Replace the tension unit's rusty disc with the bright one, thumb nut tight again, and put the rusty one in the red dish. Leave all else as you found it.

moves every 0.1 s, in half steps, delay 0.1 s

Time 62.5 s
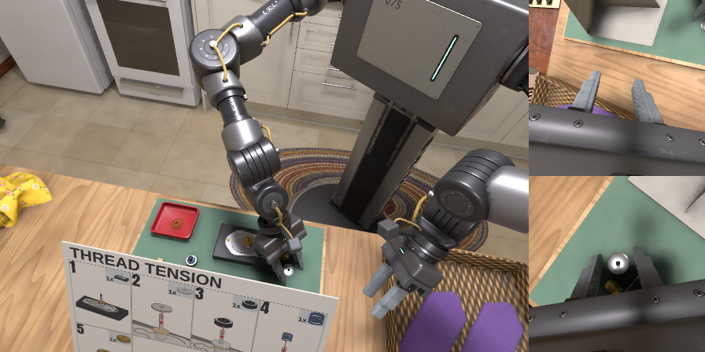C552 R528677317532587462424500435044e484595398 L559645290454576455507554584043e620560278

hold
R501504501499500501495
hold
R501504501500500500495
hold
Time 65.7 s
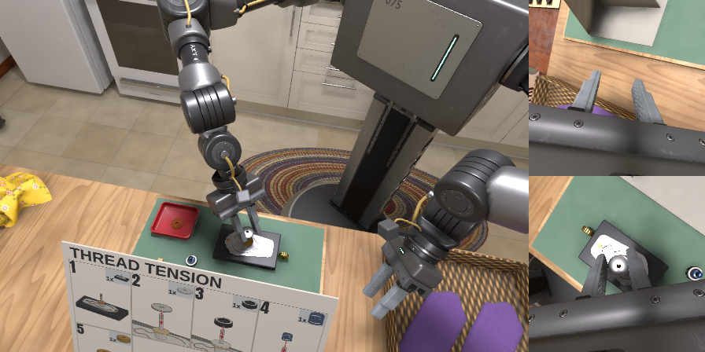C552 R504659330531587461421500439027e467581417 L559645290454576455507554584043e620560278

R502550504
R502546504
R502540504
R500528503
hold
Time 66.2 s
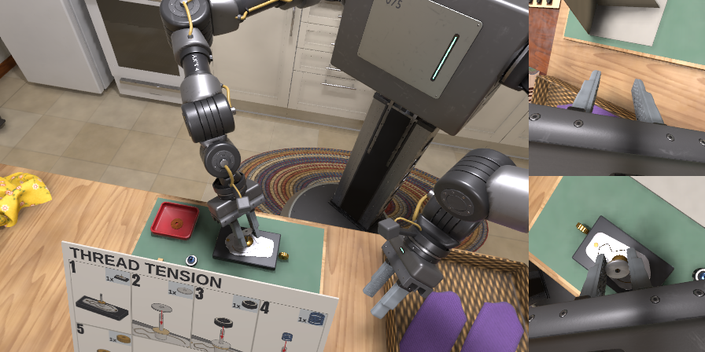C552 R503666331531586460421500439027e468585417 L559645291454576455507554584043e620560278

R506512500
hold
hold
hold
R499500507
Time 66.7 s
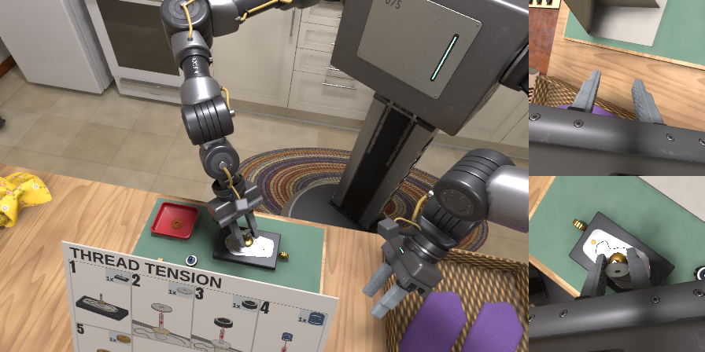C552 R503667331531587460421500439027e468586417 L559645290454576455507554584043e620560278

R491494516
R472486531503498503500
R457486544506494508500
R451496536512486514500
R456506519518480519500
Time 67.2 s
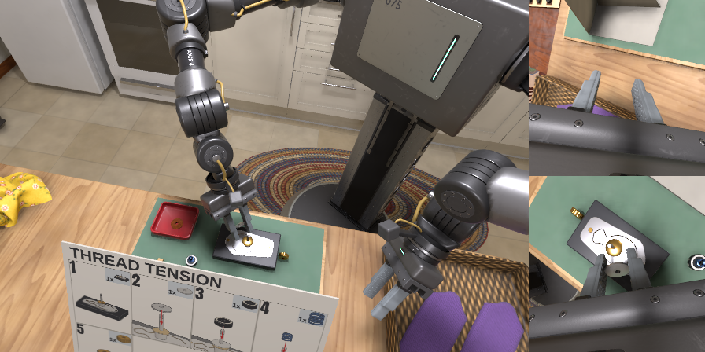C552 R498665336529588463422499437027e465583421 L559645290454576455507554584043e620560278

R459512503521478525500
R457514499522478526500
R456514500522478526500
R455512505521478525500
R456512506521478525500
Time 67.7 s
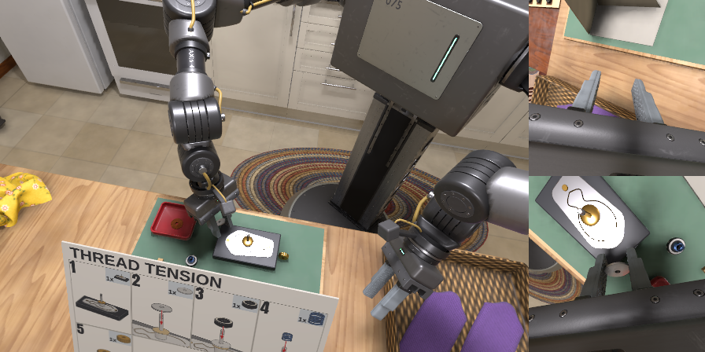C552 R485668338516598485437498423027e474574405 L559645290454576455507554584043e620560278

R458516505519478523500
R468534503516482521500
R478552504511488515500
R489550506506494508500
R496536507
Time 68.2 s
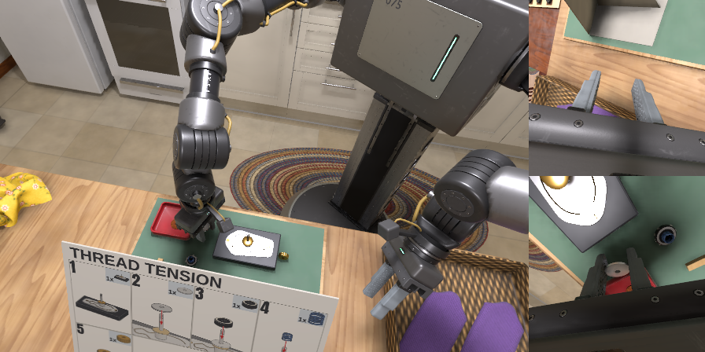C552 R477674338502600500449501414027e484575395 L559645290454576455507554584043e620560278

R502518507
hold
hold
hold
hold
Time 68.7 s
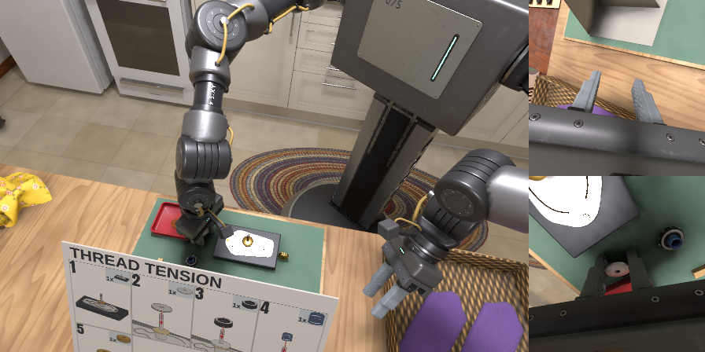C552 R476679338500600500449500414027e485579394 L559645290454576455507554584043e620560278

R503504506500500500511
hold
hold
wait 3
R503504503500500500495
hold
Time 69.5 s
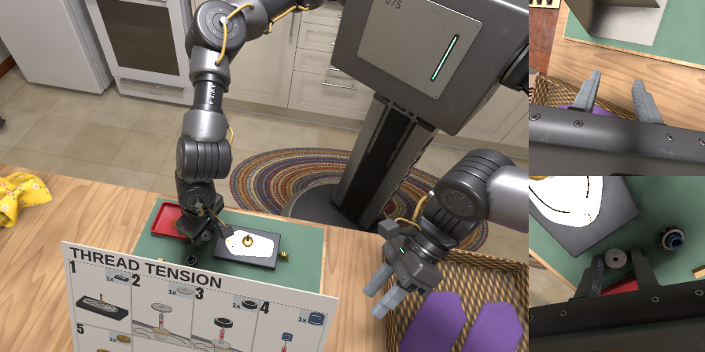C552 R476679338500600500449500414038e485579394 L559645290454576455507554584043e620560278

hold
R503504506500500500495
hold
R503504506500500500495
hold
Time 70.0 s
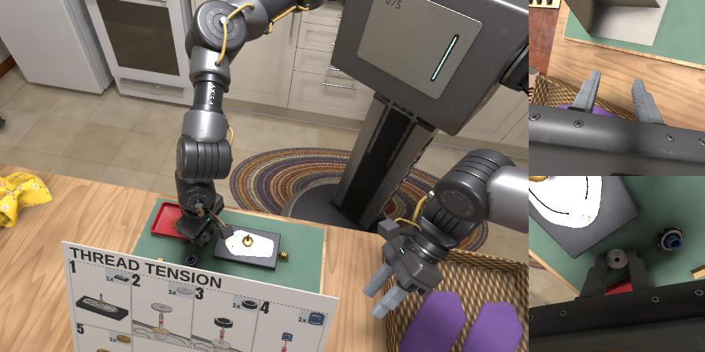C552 R476679338500600500450500414028e485578394 L559645290454576455507554584043e620560278

R503504506500500500495
R503494506
R502478504
R504452504
R513426504
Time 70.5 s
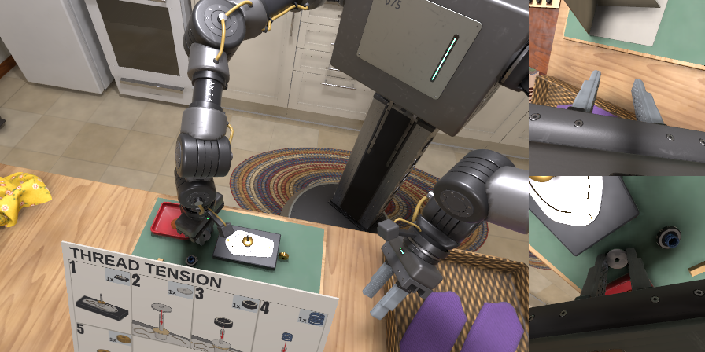C552 R476676338500600500450500414027e485577394 L559645290454576455507554584043e620560278

R527414500501502499500
R544414494501508499500
R563434490503518500500
R580464487501532501500
R590492485500542500500
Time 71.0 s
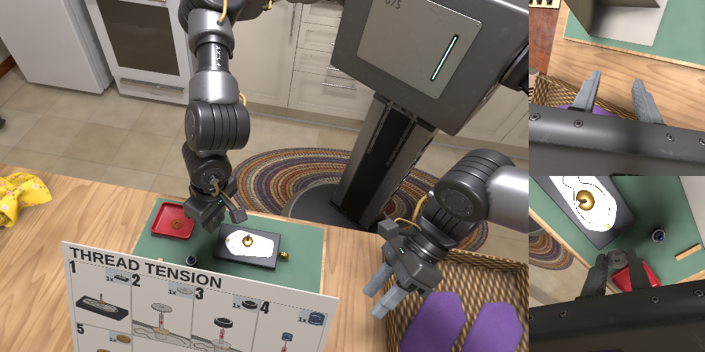C552 R485657336500600500442500418027e484564395 L559645290454576455507554584043e620560278

R589504486500544500500
R572508490501534499500
R545512495500522500500
R523514499500512500500
R509510502
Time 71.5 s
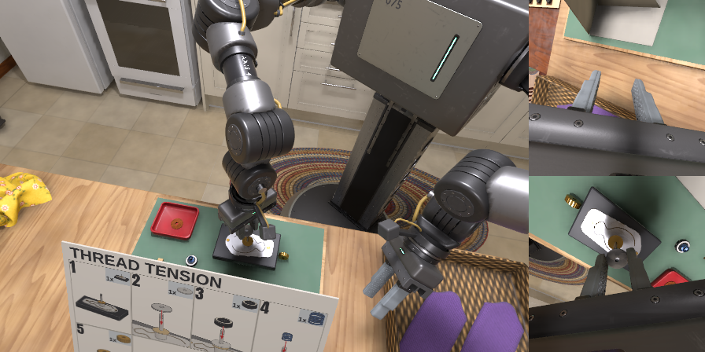C552 R502658332500600500422500438027e490566390 L559645290454576455507554584043e620560278

hold
hold
hold
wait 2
R500500506
hold
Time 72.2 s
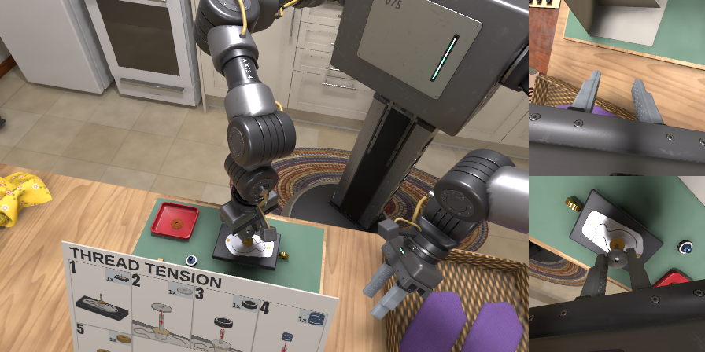C552 R502659332500600500421500439027e491567389 L559645290454576455507554584043e620560278

hold
hold
R503506503
R504510501
R506514503
R504514504
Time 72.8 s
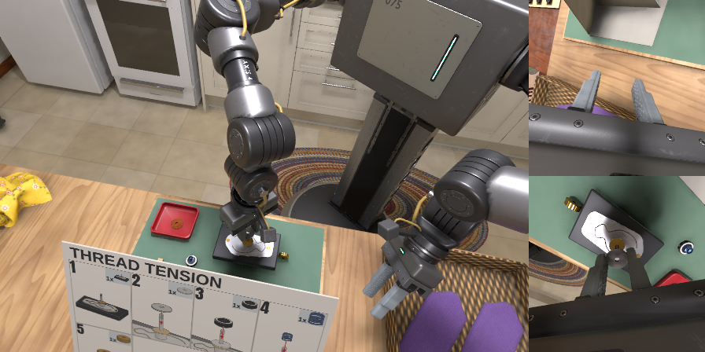C552 R502660332500600500421500439027e491568389 L559645290454576455507554584043e620560278

R502510504
hold
hold
hold
R503510506
R503520506
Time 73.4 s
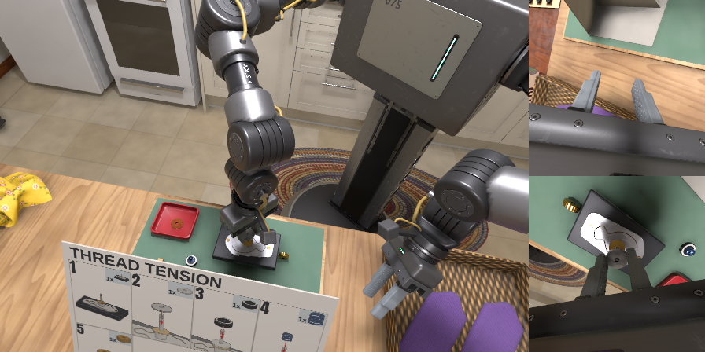C552 R503661332500600500421500439027e491569389 L559645290454576455507554584043e620560278

R502530504
R503532503
R503528503
R502520504
R502514504
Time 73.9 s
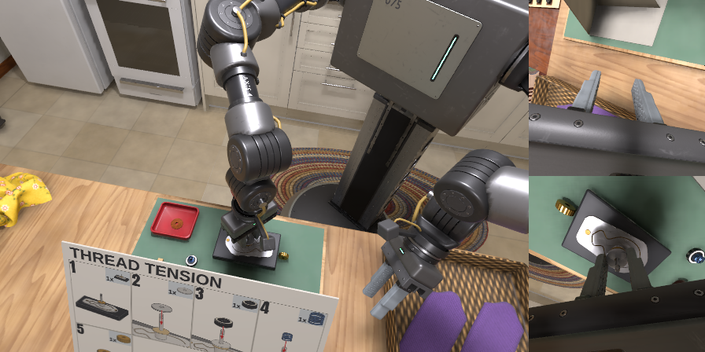C552 R503668332500600500421500439027e492573388 L559645290454576455507554584043e620560278

R502508504
R502504504
hold
hold
R502502504500500500517
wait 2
